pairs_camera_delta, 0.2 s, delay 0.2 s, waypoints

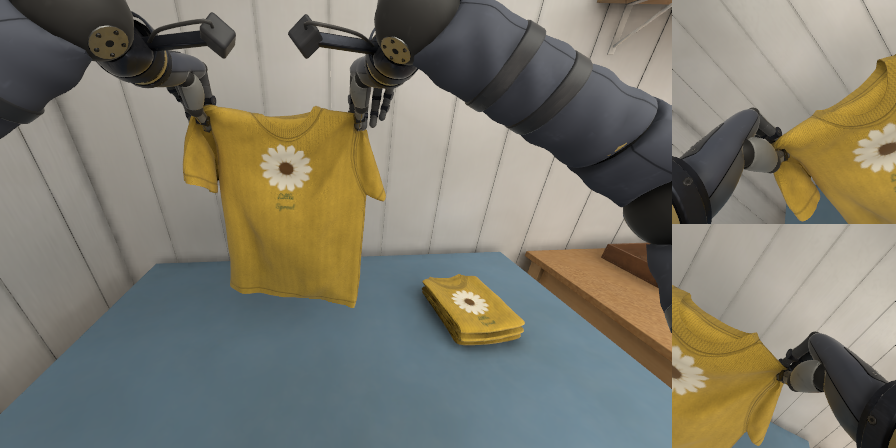R 39 -181 449, -5 50 86, -8 -86 50, 0, tips 14 46 124, 23 53 126, 4 45 124, -13 47 122, -28 49 110. L -214 -170 426, -5 50 86, 7 87 -50, 0, tips 10 -44 123, 22 -48 125, 4 -54 129, -12 -47 122, -28 -88 110. Base. Head -5 25. Camera 539, 0 -91 -42

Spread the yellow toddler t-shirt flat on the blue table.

R: position x=-1 y=+0 z=+0 rotation rx=+0.1 ry=+0.0 rz=-0.1 thumb thumb_x=+8 thumb_y=+40 thumb_z=-25 index index_x=-5 index_y=-25 index_z=-13 middle middle_x=+1 middle_y=-10 middle_z=-7 ring ring_x=+0 ring_y=+1 ring_z=+0 little little_x=+0 little_y=+1 little_z=+0 | L: position x=-1 y=+0 z=-1 rotation rx=+0.0 ry=+0.2 rz=+0.3 thumb thumb_x=+10 thumb_y=-36 thumb_z=-23 index index_x=-5 index_y=+23 index_z=-13 middle middle_x=+1 middle_y=+19 middle_z=-11 little little_x=+1 little_y=+0 little_z=+0 | base forward=+0 left=+0 turn_left=+0.1
